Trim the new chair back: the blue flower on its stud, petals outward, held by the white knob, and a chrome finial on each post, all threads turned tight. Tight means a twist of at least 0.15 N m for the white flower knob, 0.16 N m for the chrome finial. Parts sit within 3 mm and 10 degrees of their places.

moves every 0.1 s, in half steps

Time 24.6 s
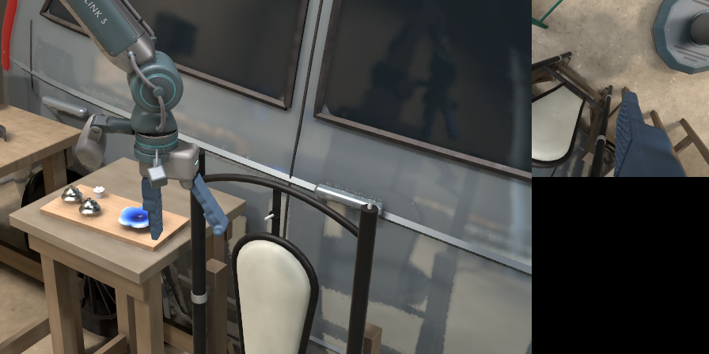C527 R466657508501600500401501516090e406520492

R498498498
B502495500
B505483500
B510469500
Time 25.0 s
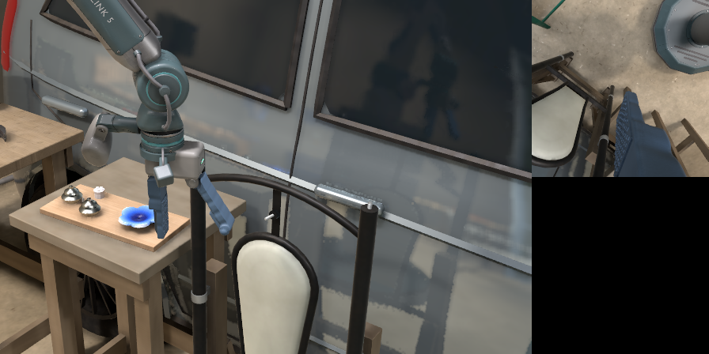C527 R470657508501600500401501516090e409521492

B514457500
B517451499
B516452499
B514459500
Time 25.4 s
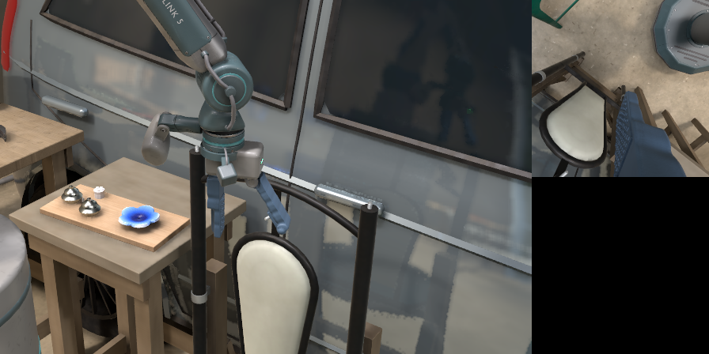C527 R490658511500600500401500516090e430521496

B509471500
B504487500
hold
hold
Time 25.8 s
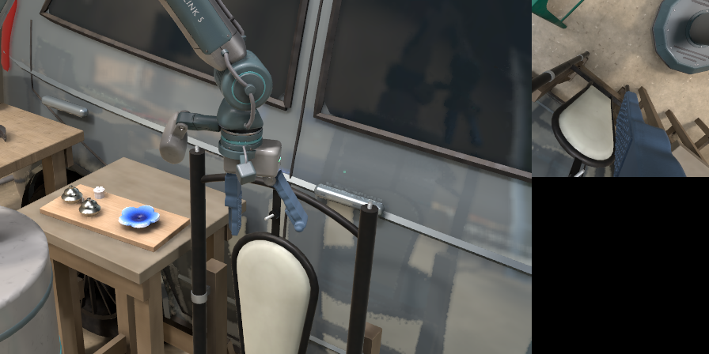C527 R497657512501600500401501516090e437520497

hold
hold
hold
hold
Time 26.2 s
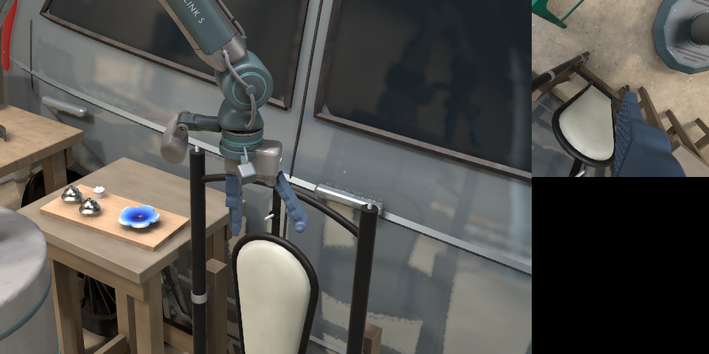C527 R498658512500600500401500516090e438521497

hold
R486504513
R472510529498500502500
R455516546497498505500
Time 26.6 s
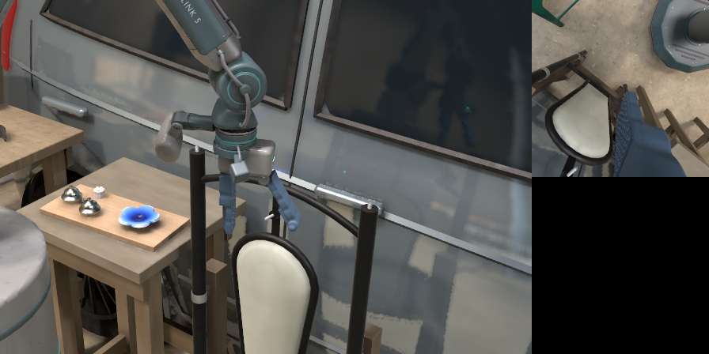C527 R494659517499600499401500516090e437521499

R439522557497498507500
R423528570497498507500
R413530581497496505500
R406532586497496505500
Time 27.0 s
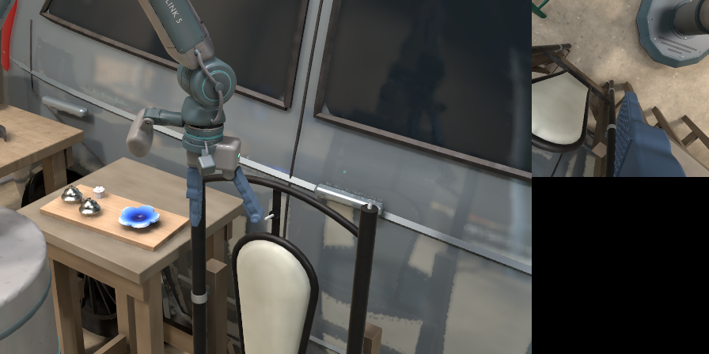C527 R480665531496600496401496514090e435522509

R406534588499498506500
R407534585499498506500
R407532585499498504500
R405532585498498502500
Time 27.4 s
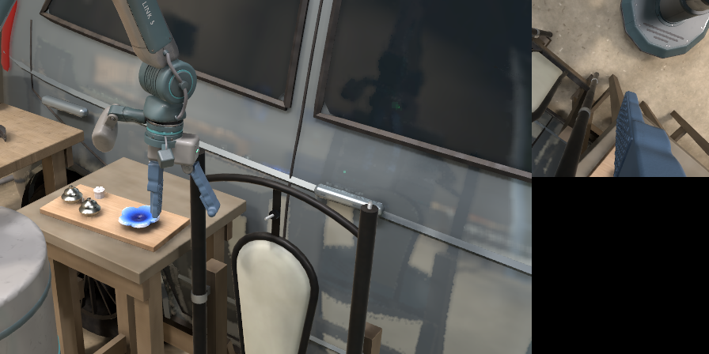C527 R457674553493599493401494513090e430525524

R405534585500496502500
R407534586502496502500
R411532589502494502500
R420532597504490499500
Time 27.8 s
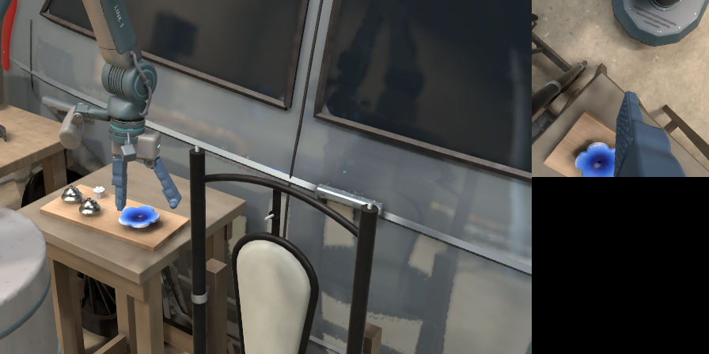C527 R438682572493599492401494508090e422531540

R429536604506486497500
R448544610509480495500
R466550611510476495500
R483548599510476496500
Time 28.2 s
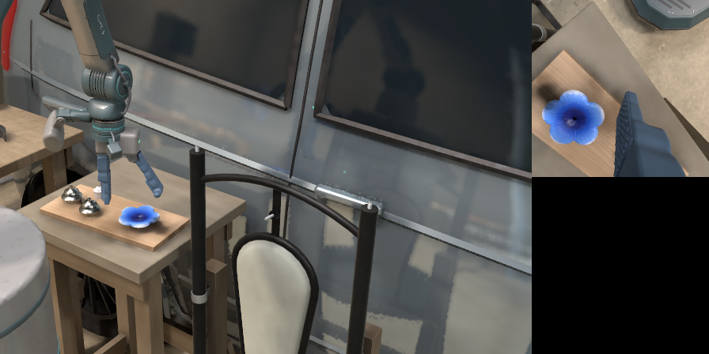C527 R428692596498600495400497493090e414542556

R494542582510480496500
R500532560508484497500
R501522540506488499500
R499510520
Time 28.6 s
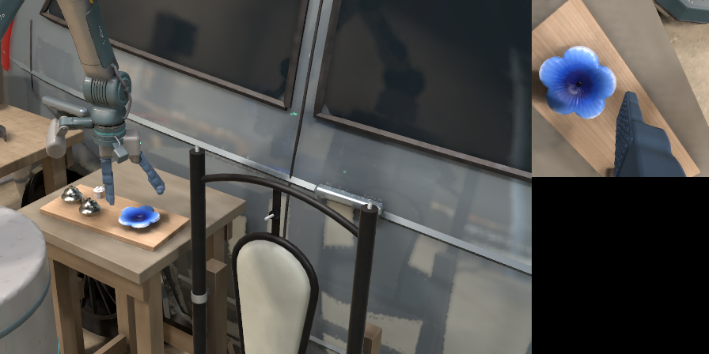C527 R427699608500600499402500482090e412551564

hold
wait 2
R500498498
hold
R501496496
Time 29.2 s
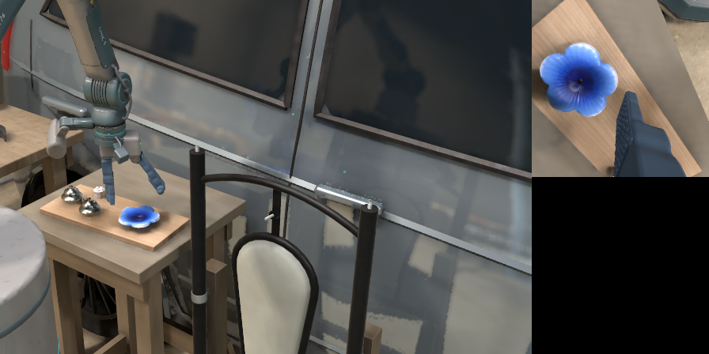C527 R427699608500600500402500482090e412551564

hold
hold
hold
R498508500
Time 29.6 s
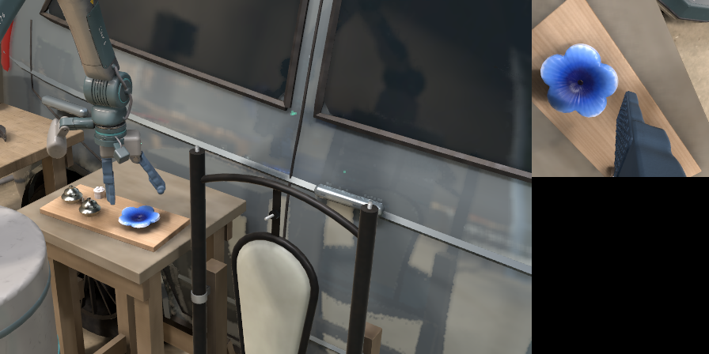C527 R427699608500600500402500482090e412551564

R500520502
R501530504
R501536506500502498500
R499538504
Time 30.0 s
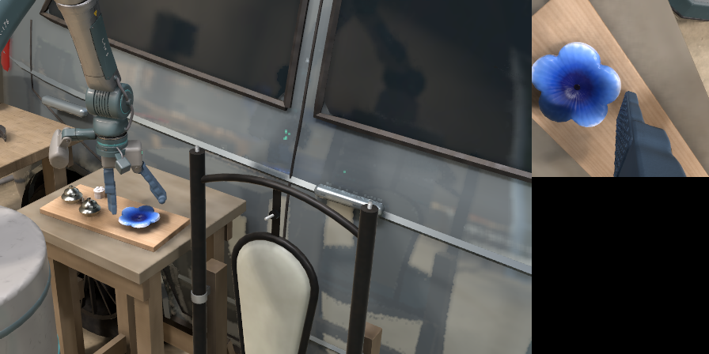C527 R428706609500600500401500483090e413556567

R500538502
R500532500
R500524498
R504514501
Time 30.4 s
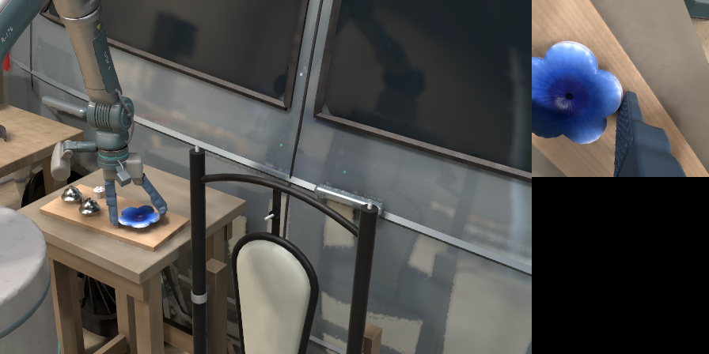C527 R428713609500600500401500483090e414562570

R506506499502502500460
R504500499500502500460
R500498498500500500460
hold
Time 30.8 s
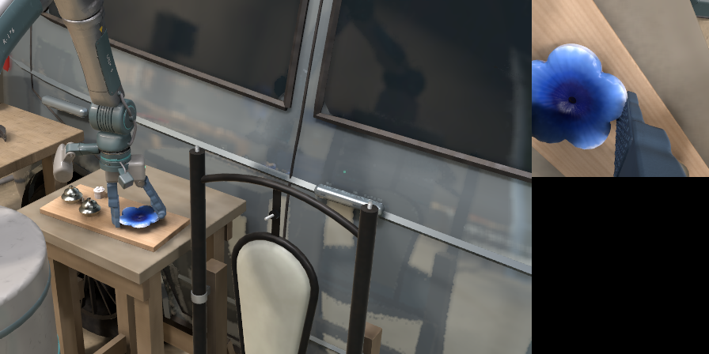C527 R429714609500600500401500484083e415564570

R496498499500500500490
R498498500500500500490
R498498498500500502490
R498502498500500502460
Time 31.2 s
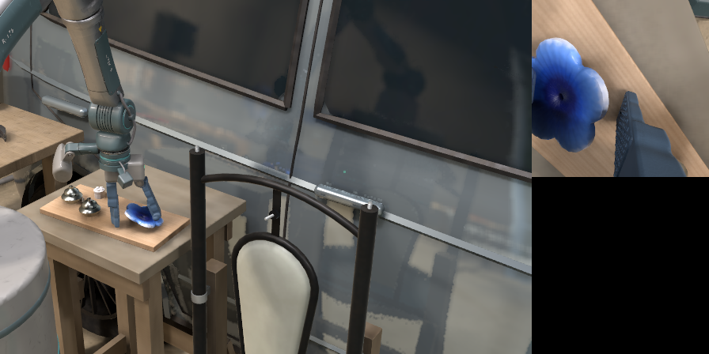C527 R429714609500600500401500484070e415564570

R500498500500500500460
R497500495500500502460
R495506493499500504460
R495508495499500504460
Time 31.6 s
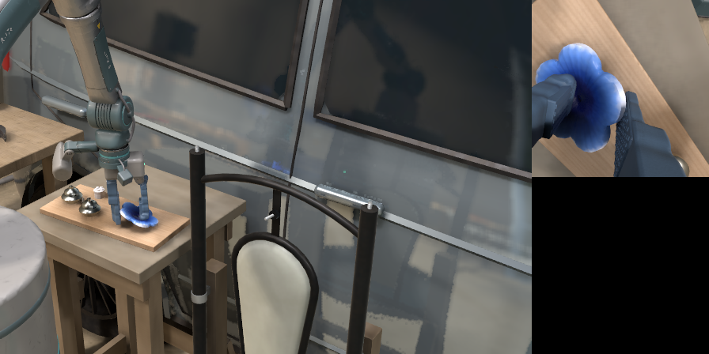C527 R429712610503600501401503483041e414562570

R495508495497500506460
hold
R495508493499502508510
hold
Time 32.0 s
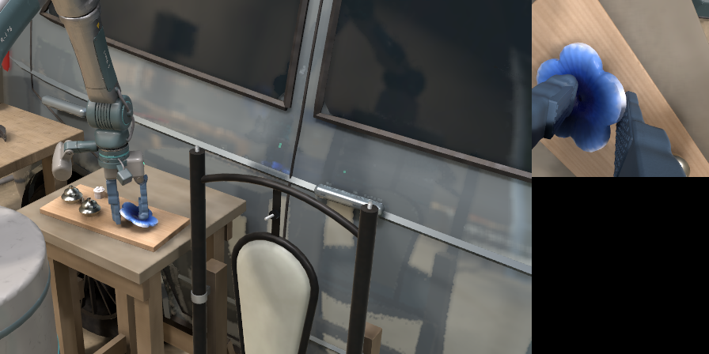C527 R429712610503600500401503483040e414562570

hold
R497508495499500506500
R498502498
R498498498
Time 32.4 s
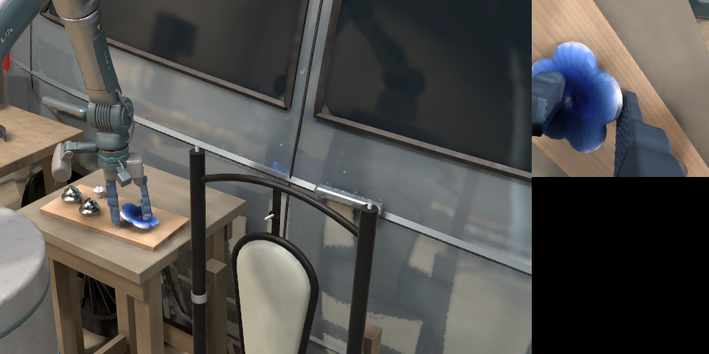C527 R429713610502600500401502484051e414563570

R496494497499500506504
R495488495
R492482497501500504513
R490480496
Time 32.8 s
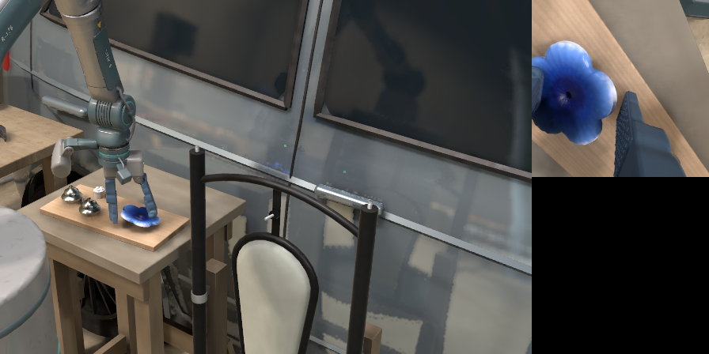C527 R428711609499600500401499484067e415561569

R492476497500500502524
R492470497
R492468497500500502500
R494468499
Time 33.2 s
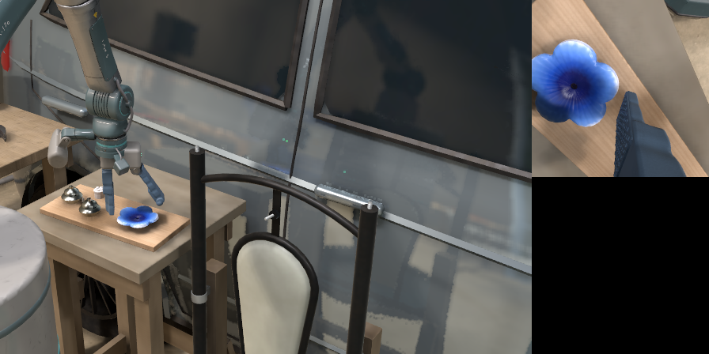C527 R426705609497600500401497484090e413557567

R498472500
R500484498
hold
R498498498
hold
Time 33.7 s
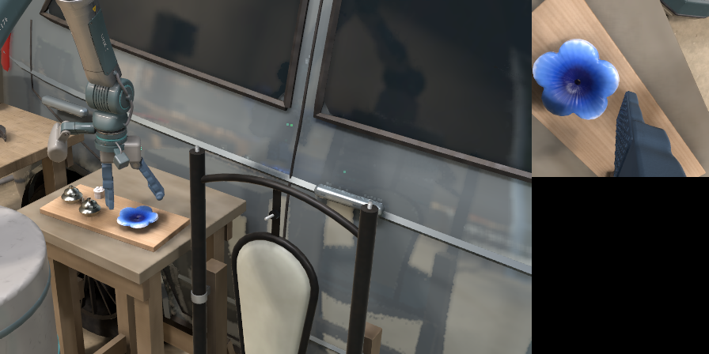C527 R426702609497600500401497484090e413554566

hold
R502508498500498498500
R504516499501496496500
R504520499
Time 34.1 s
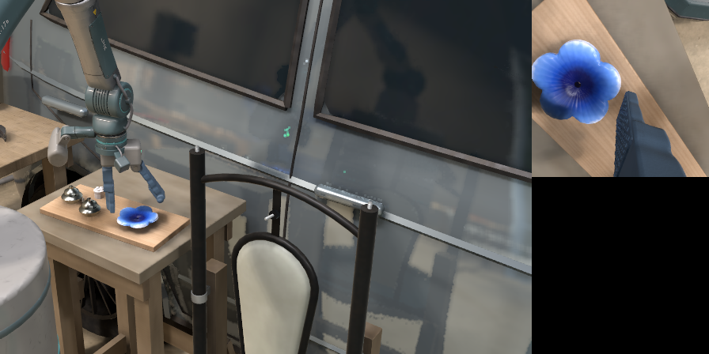C527 R427705609499600499402499482090e413556567

R502520500500498498500
R502520498
R500520498
R498518498
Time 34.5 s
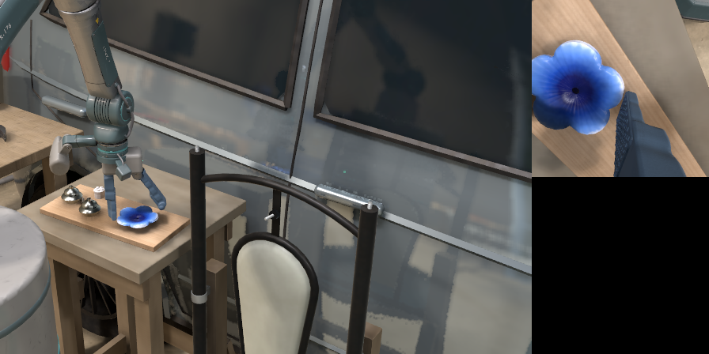C527 R427710609499600499402499481090e414560569

R498516498
R500512500
R500508500
hold
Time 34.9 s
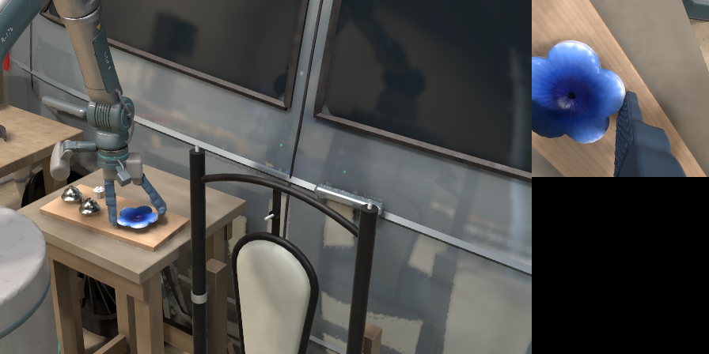C527 R427713609499600499402499481090e414562570

hold
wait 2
R500502498
R502506498
R502506498
